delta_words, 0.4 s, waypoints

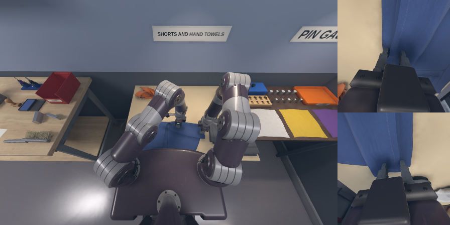R 250 800 342, 0 100 0, 14 0 99, 36. L 77 799 389, 0 100 0, -24 0 -97, 35. Base. Head 0 58. Camera 1623, 0 85 53, 100 0 0

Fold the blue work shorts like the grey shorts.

R down 2 tipaway 0 close 10 L down 2 tipaway 0 close 7 B499500500
